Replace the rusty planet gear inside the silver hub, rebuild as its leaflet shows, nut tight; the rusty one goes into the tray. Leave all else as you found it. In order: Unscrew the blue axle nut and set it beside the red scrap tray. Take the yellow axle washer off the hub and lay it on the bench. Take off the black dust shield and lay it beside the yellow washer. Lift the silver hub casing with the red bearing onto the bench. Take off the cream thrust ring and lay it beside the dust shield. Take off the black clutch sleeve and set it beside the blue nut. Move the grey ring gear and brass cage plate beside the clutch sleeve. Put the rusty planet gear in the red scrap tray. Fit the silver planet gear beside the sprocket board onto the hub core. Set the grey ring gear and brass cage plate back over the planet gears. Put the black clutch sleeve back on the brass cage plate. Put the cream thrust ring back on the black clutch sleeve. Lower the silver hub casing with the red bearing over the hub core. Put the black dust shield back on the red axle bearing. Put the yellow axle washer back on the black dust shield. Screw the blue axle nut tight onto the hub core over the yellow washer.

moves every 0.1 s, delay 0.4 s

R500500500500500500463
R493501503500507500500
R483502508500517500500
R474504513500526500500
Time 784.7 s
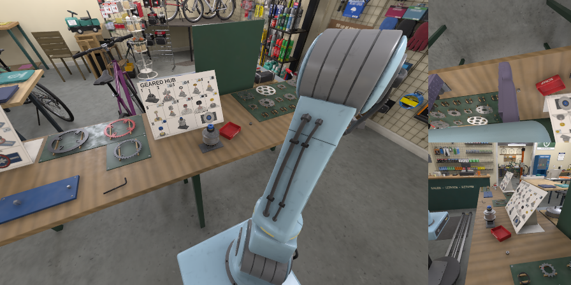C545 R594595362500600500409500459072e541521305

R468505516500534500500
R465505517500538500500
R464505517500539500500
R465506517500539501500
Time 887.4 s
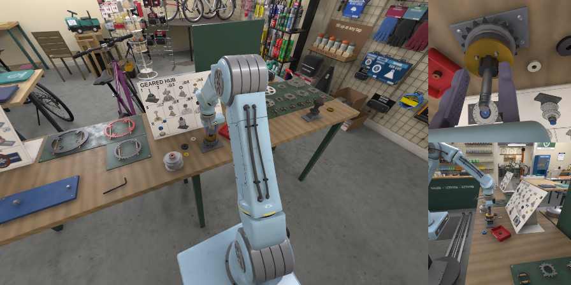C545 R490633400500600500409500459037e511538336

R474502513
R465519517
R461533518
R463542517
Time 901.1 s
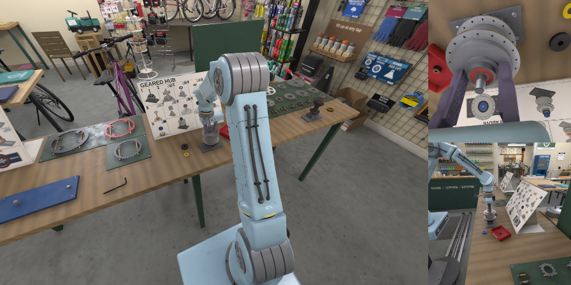C545 R489630399500600500409500458038e511536334

R499482500
R497473500
R494469500
R481478499
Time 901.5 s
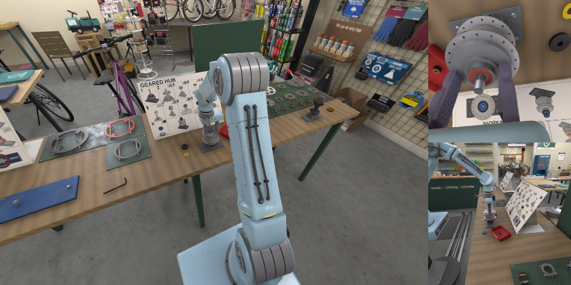C545 R489630399500600500409500458047e511536334

R467494498
R453508498
R447517497
R451530497
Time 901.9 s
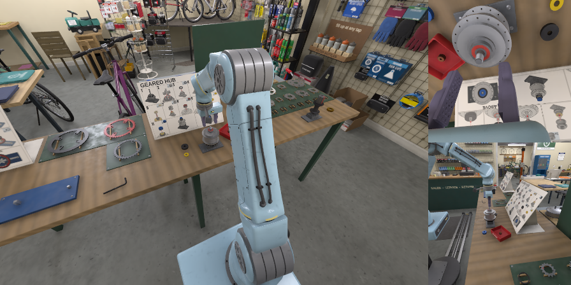C545 R486618399500600501409500459047e511533330

R458541497
R470549498
R481552499
R492544500
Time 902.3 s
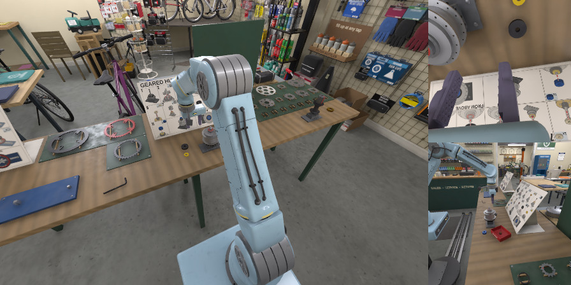C545 R466623398500600500409500458047e502537332

R498532499
R500516499
hold
hold
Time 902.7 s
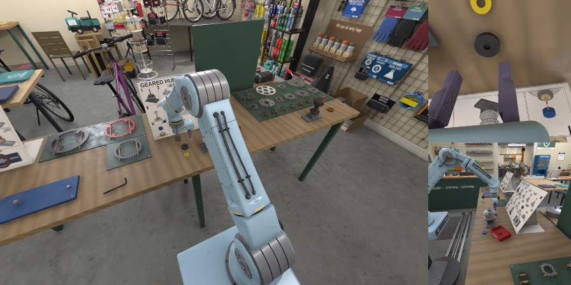C545 R454644397500600500409500458047e491547339

hold
R500506500
R501513500
R501514500
R500510501
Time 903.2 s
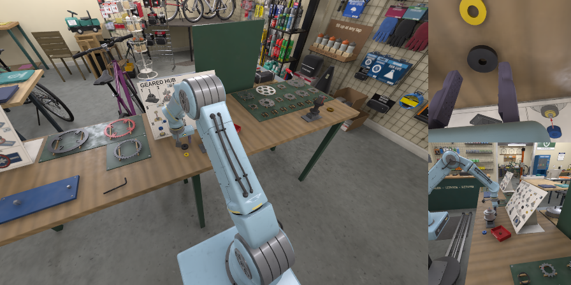C545 R454650397500600500409500458047e489551342

R500506500
hold
hold
hold
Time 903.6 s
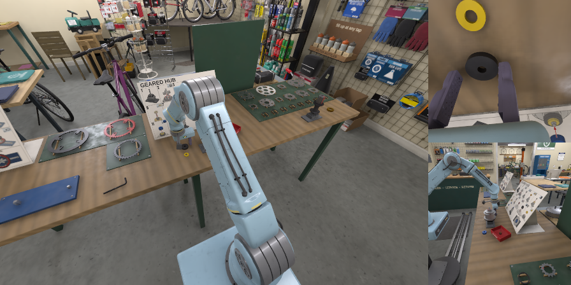C545 R454654397500600500409500458047e489553344

R501500501500500500460
R502500501500500500460
R502500501500500500460
R501500500500500500462
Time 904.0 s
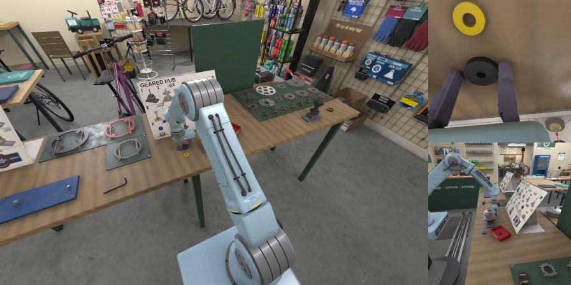C545 R454656397500600500409500458047e488554344

hold
hold
R500487500e506494498
R502473500
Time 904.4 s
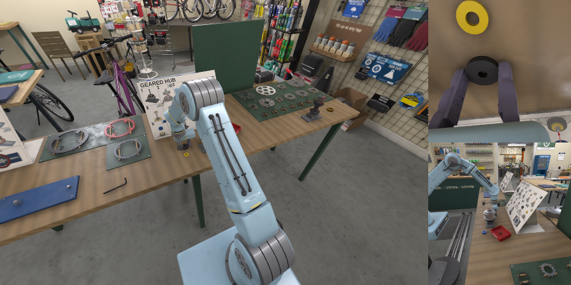C545 R455656398500600500409500458037e489554344

R509459501
R515452501
R525450502
R533455502
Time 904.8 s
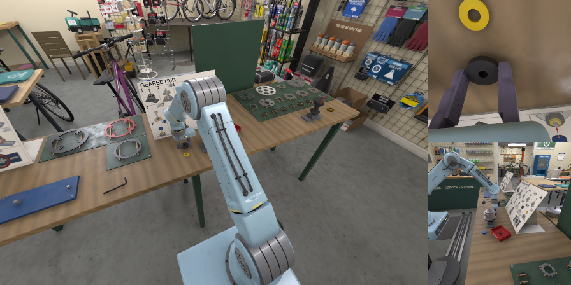C545 R455652397500600500409500458037e490553344

R540461503
R545465502
R544472502
R539479503
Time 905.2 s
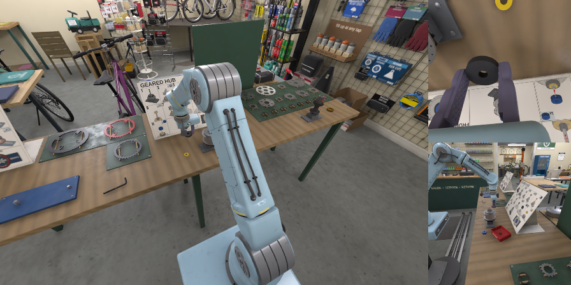C545 R463632398500600501409500459037e497543337

R528495502
R518510501
R508515501
R503512500
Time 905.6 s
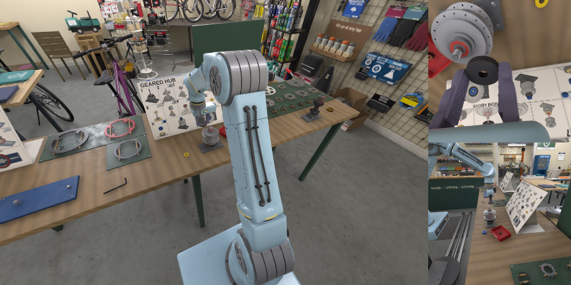C545 R482618399500600500409500459037e509534331

R500509499
R500508500
hold
hold
